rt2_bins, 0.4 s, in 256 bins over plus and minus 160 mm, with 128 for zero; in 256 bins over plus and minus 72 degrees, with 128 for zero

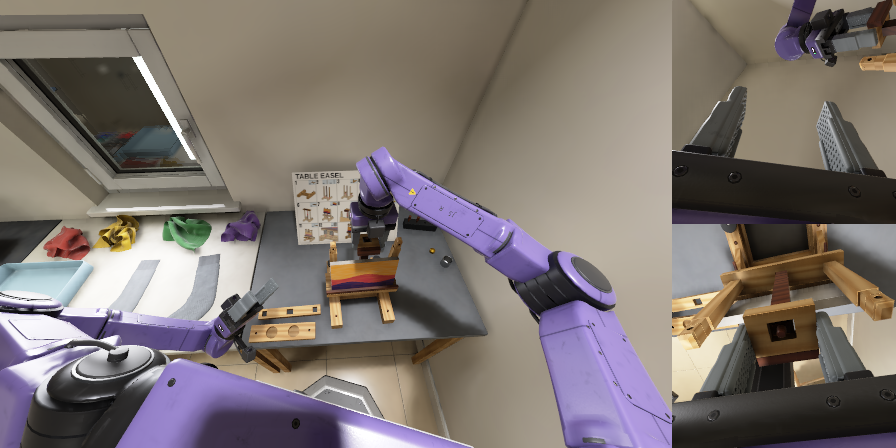R 460 17 330, 0 0 -100, 32 -95 0, 55. L 289 229 302, 44 -58 69, 76 -18 -63, 66. Base. Camera 125 18 788, 63 15 -77, 23 -97 0

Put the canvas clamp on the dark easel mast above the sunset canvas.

0 128 128 101 128 128 129 133 128 128 128 128 128 128 76 128 128 128
